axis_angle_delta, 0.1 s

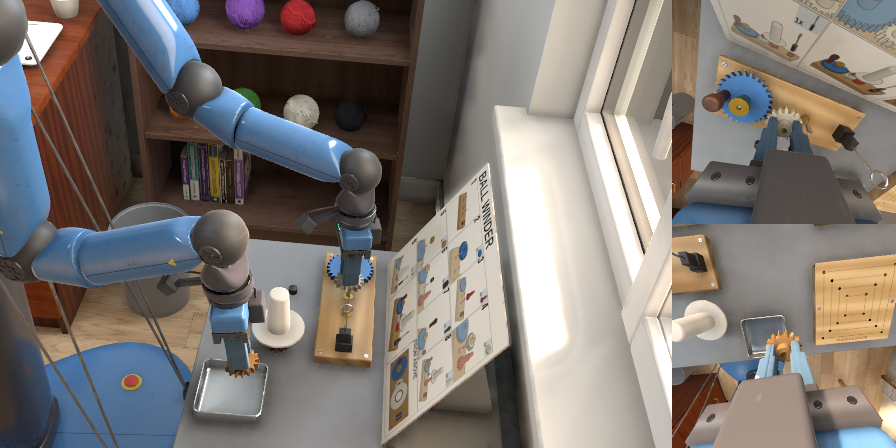R 386 -303 166, 10 -3 -99, 0 -100 3, 21. L 560 -36 80, 0 -4 -100, 12 -99 4, 21. Base. Camera 466 -1114 1124, 4 76 -65, 100 -1 6

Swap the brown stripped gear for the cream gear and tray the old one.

right position: 0.0 0.0 0.0; gripper: 0.0
left position: 0.0 0.2 -0.4; rotation: -0.99 -0.15 0.00 2.8; gripper: 0.0
base: 0.0 0.0 0.0
